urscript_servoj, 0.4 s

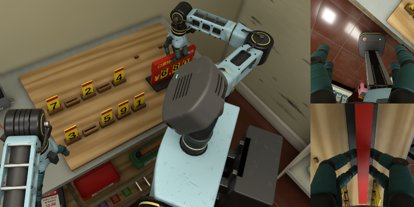R joints 86 121 -88 113 -88 89 26, 245 -556 148, -2 2 -100, -83 56 3, 13, tips 18 -13 130, 19 16 130, -19 16 131, -19 -14 130. L joints 132 49 -103 114 -57 97 -26, 378 162 333, 0 0 -100, 0 -100 0, 112, tips 19 66 131, 19 -66 131, -19 -66 131, -19 66 131. Torso joints 703. Base. Camera 61 410 1115, 14 -58 -80, -93 -35 9
servoj([1.4965, 2.1162, -1.5351, 1.9662, -1.5349, 1.5538, 0.4471]) # right
rq_move(225) # right
set_thumb([0.018, -0.013, 0.130]) # right
set_index([0.019, 0.016, 0.130]) # right
set_middle([-0.019, 0.016, 0.131]) # right
set_ring([-0.019, -0.014, 0.130]) # right
servoj([2.3068, 0.8473, -1.7922, 1.9857, -0.9962, 1.6912, -0.4500]) # left
rq_move(0) # left
set_thumb([0.019, 0.066, 0.131]) # left
set_index([0.019, -0.066, 0.131]) # left
set_middle([-0.019, -0.066, 0.131]) # left
set_ring([-0.019, 0.066, 0.131]) # left
set_torso([0.703])
set_base([0.000, 0.000, 0.0000])

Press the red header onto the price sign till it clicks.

servoj([1.4861, 2.1091, -1.5635, 1.9586, -1.5436, 1.5186, 0.4456]) # right
rq_move(255) # right
set_thumb([0.018, 0.009, 0.119]) # right
set_index([0.019, -0.020, 0.107]) # right
set_middle([-0.019, -0.022, 0.107]) # right
set_ring([-0.019, 0.021, 0.107]) # right
servoj([2.3051, 0.8414, -1.7926, 1.9801, -0.9963, 1.6910, -0.4505]) # left
set_base([0.000, 0.000, 0.0003])
